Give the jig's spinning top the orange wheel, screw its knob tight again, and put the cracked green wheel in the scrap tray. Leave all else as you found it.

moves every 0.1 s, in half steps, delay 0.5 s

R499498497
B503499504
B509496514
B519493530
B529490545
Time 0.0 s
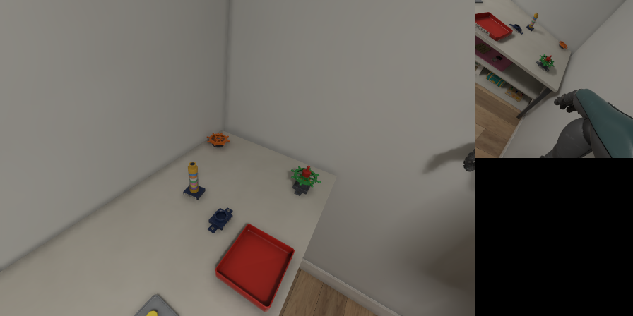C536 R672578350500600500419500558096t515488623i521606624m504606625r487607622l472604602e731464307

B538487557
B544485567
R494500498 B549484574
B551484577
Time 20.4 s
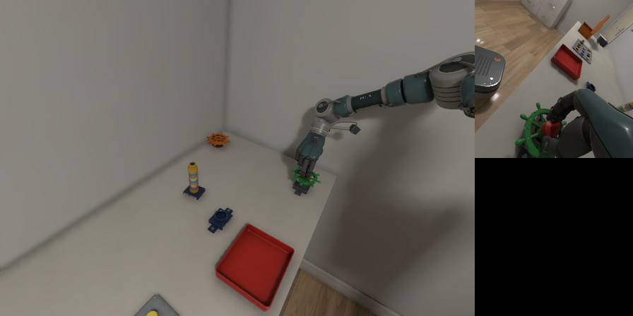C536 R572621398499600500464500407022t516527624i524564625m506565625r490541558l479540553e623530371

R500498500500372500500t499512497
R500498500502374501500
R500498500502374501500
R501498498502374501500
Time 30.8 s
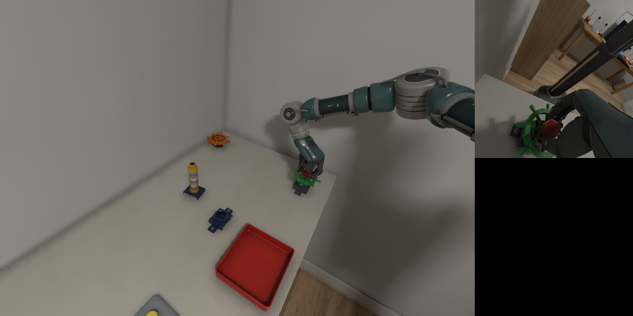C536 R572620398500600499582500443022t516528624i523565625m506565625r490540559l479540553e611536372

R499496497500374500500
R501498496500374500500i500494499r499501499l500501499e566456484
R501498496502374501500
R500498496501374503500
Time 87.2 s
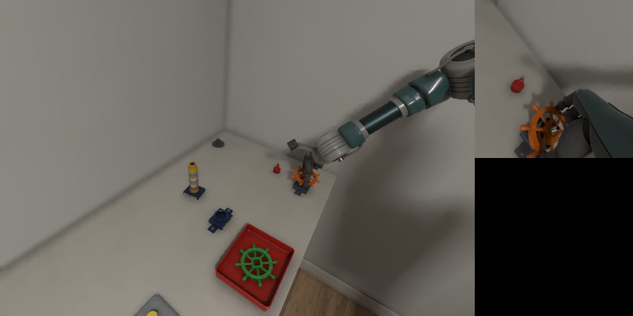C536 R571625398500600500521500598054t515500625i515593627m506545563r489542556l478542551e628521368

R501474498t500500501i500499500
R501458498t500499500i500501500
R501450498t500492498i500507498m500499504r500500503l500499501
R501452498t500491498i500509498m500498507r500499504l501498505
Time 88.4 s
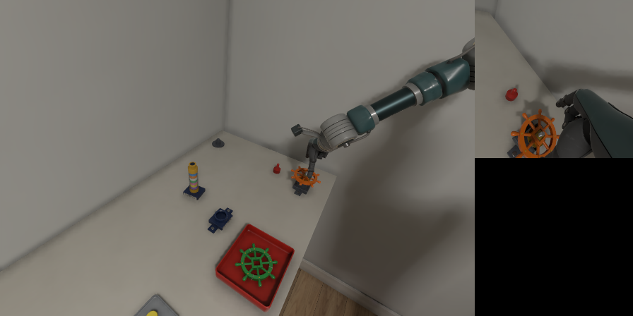C536 R571612398500600500521500598071t515488623i515604624m506544571r490540562l478540556e633515365

Ri507501500m499528544
Ri507501500m500552544r500500501l500500501
Rm501552527l500500501
Ri502500500m502537507
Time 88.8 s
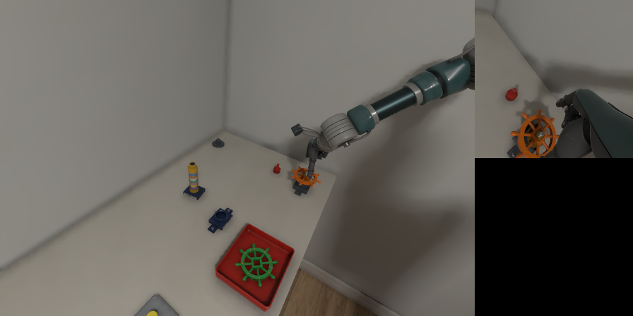C536 R571612398500600500521500598071t515488623i515605624m506543575r490540565l479540558e633515365

Rm501518500
hold
R498498499t500502501i500493501m500496500
R491498507500506500500t500508501i500488501m500488500
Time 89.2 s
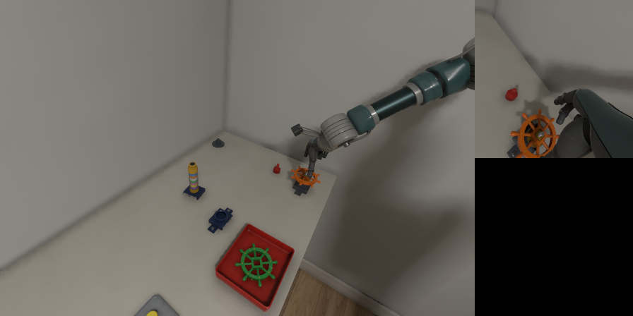C536 R571612398500600500521500598094t515488623i523606624m505589625r490540566l478539559e633515365

R480498518500514500500t500511501i500485501m500488500
R467500530500524500500t500513501i500487500m500488500
R461500537500532500500i500488500m500488500
R461500537500536500500i500488500m500488500
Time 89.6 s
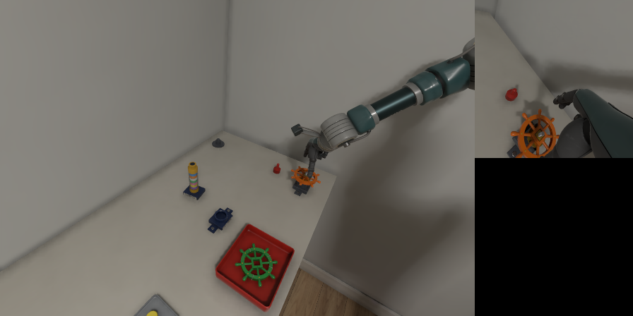C536 R571612398500600500521500598096t515488623i523604625m506605625r490540566l478539559e633515365

R466498534500538500500t500503498i500490500m500488500
R467498532502538501500t500508499i500495500m500495500
R469498531503538499500t500510500i500497500m500495500
R470502529501538498500t500511500
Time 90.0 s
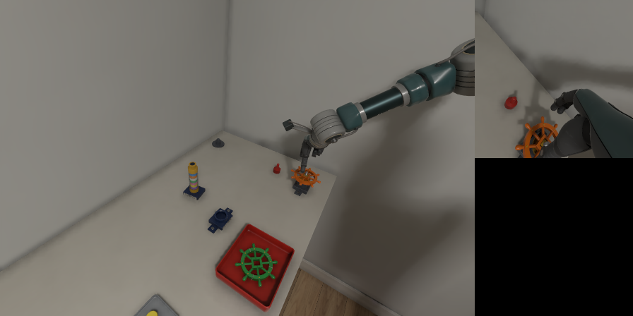C536 R566612404500600500535500594069t515503626i523586625m506589625r490540566l478539559e627521368

R470508529500538500500t500502500i500497500m500496499l501500500
R470516529502536501500t499500500i500499500m500499500
R473524526502536501500t499500500
R480534520500534500500t500507500i500498500m500498500r500500499
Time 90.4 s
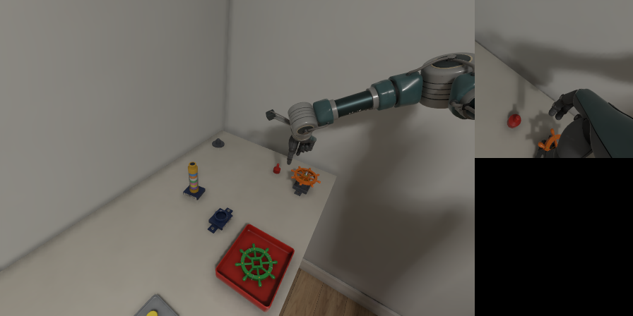C536 R558612411500600500559500581053t515510624i523577625m506578625r490540566l478539559e617530371

R487540512500530500500t500503500i500501500m500501500r500500499
R493538506502522501500t500503500i500499500m500499500
R499530502502514501500i500502500m500501500r500500501
R503516499r500500501
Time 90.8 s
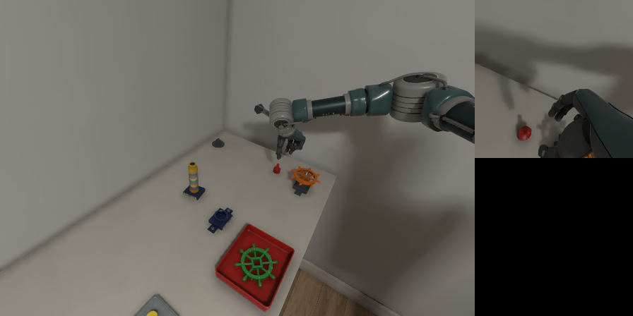C536 R552616417500600500578500562047t515513625i523575625m506576625r490540566l479539559e605541371

R503504497500502500500
hold
hold
hold
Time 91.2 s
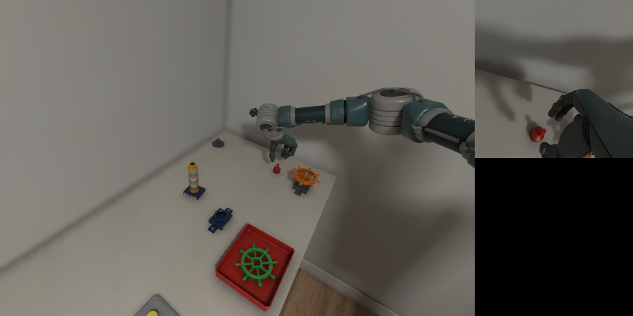C536 R550624420500600500588500548042t515518625i523575625m506575625r490540566l479539559e597548369

hold
R501508496
R501520496
R503532497
R503538499
R503538499
R503534497t500502500i500497500m500498500
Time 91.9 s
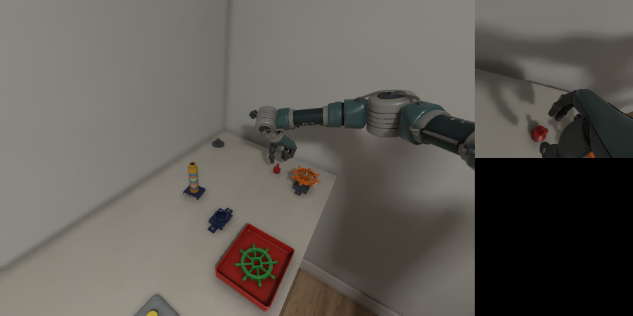C536 R550624420500600500588500547043t515518625i523576625m506576625r490540566l479539559e597549369

R503524497t500505500i500498500r500500499
R503516497t500502500r500500499
R501508496t500504500i500498500m500498500
Rt500499500i500499500m500499500r500500501
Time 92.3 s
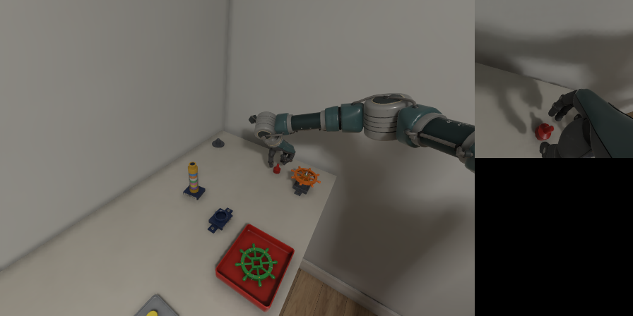C536 R550631420500600500588500547043t515518625i523576625m506576625r490540566l479539559e594552368

hold
Rt500503500i500498500m500498500
Rt500505500i500495500m500495500
Rt500506500
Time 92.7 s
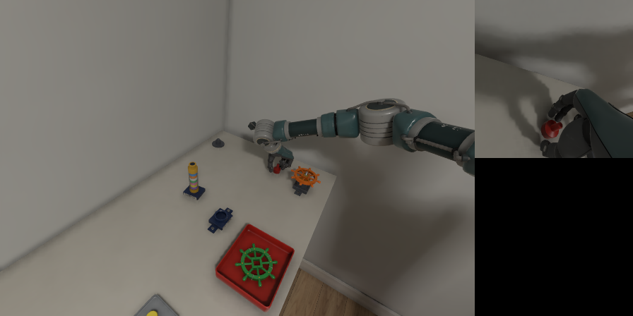C536 R550637420500600500588500547038t515521625i523574625m506574625r490540566l479539559e593554368

Rt500505500i500495500m500495500
Rt500505500i500495500m500495500
Rt500502500i500495500m500498500
Ri500499500
Rt500507498i500498499m500497499r500500499
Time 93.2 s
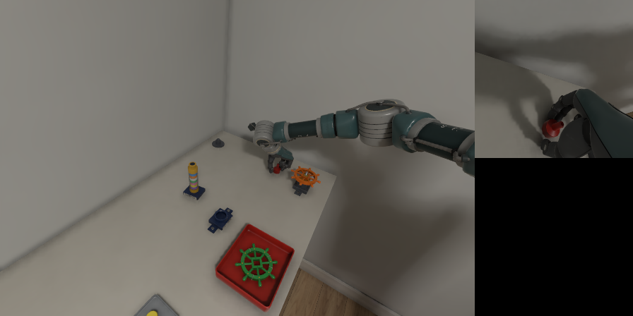C536 R550637419500600500588500547030t515524625i523570625m506570625r490540567l479539559e593554368

Rt501513496i500496498m500495498r500500497l500500498
Rt501516495i499493498m500493497
Rr500500497l501500497
Rm499492497r500500497
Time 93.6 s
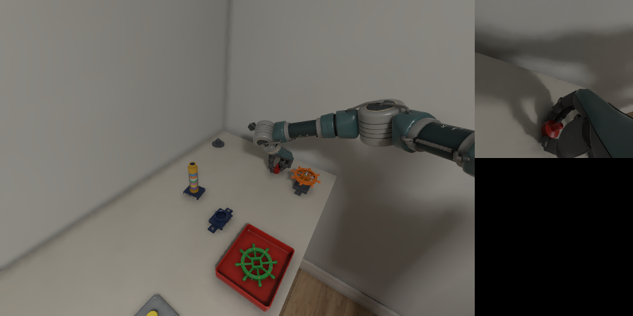C536 R550637419500600500588500547025t515526625i524565626m506567626r490540567l479539559e593554368

Rr500500497l501501497
Rr500500497
hold
Rr500500497l500500498
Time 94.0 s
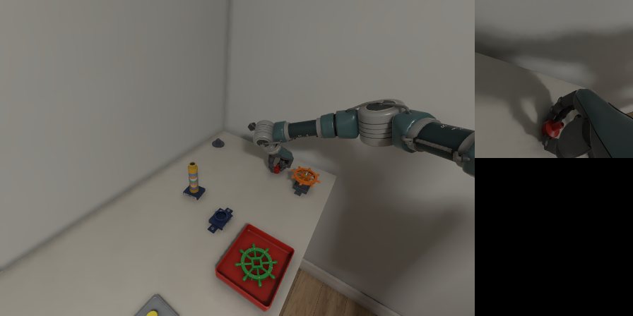C536 R550637420500600500588500547022t515529624i524566625m507567625r490540564l479539557e593554368

hold
hold
Rr500501498l500501499
hold
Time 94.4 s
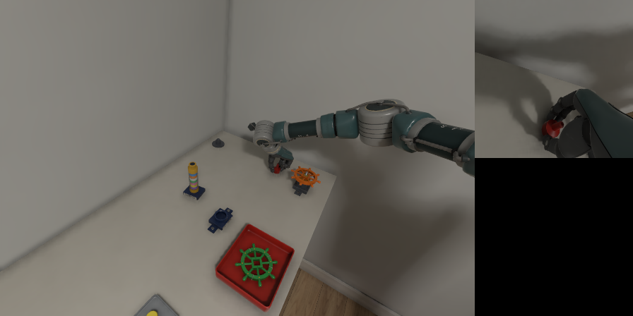C536 R550637419500600500588500547022t515529624i524566625m506567625r490540560l479540554e593554368

hold
R503482497500502500500i499492498r499501499l500501499
R503464497500504500500
R503440499502508501500
R504426495500514500500t501511497i499494498m500494498r500502499
R513410488500526500500t501509498i499495499
R525408473500534500500t501510498
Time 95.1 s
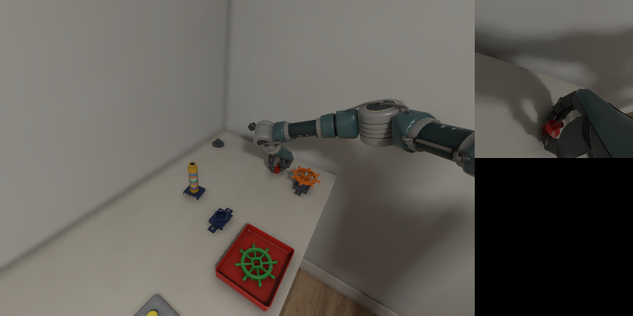C536 R550637419500600500588500547022t515529624i524566625m506567625r490541557l479541552e593554368

R548432452500536500500t501512497i499494498
R566464433500536500500t502514497i499493498m500493498
R572488427500532500500t502515496
R566498433498528499500
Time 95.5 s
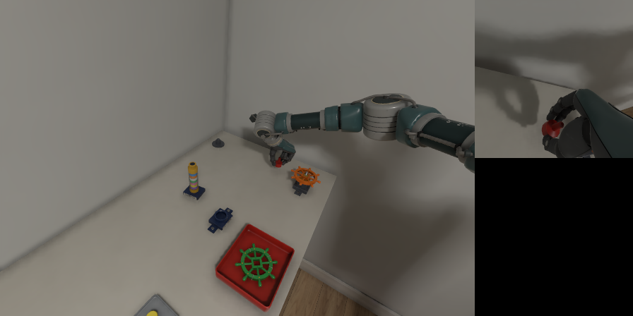C536 R550624419500600500591500540022t515529624i523565625m506566625r490542556l478542551e596548369

R553504445498520499500
R542508456498514499500t501514496m500493497
R529514468
R518518481t501510498i500495499m500495498
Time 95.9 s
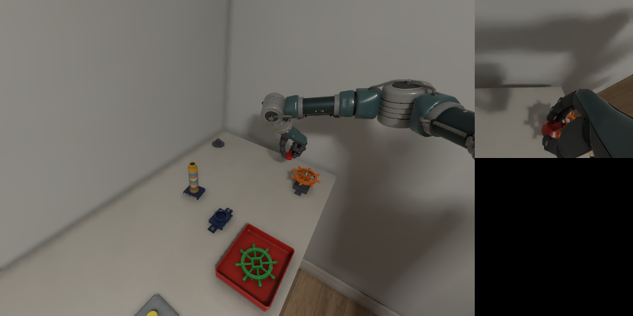C536 R560612409500600501599500516022t515528624i523565625m506566625r490543556l478542551e608539371

hold
R503504497
hold
hold
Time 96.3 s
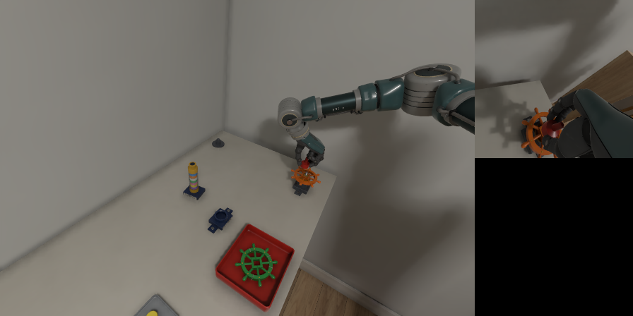C536 R570613399501600501600499503022t515528624i523565625m506566625r490543556l478542551e615532371

hold
R503502499
hold
R502502501
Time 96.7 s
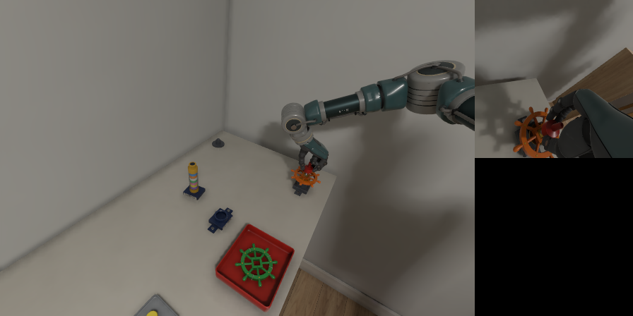C536 R572615397501600500600499503023t515528625i524565625m506566625r490543556l478542551e615532371

R500504500
R501508498
R501508496
R503508499
R501510498
R501510498
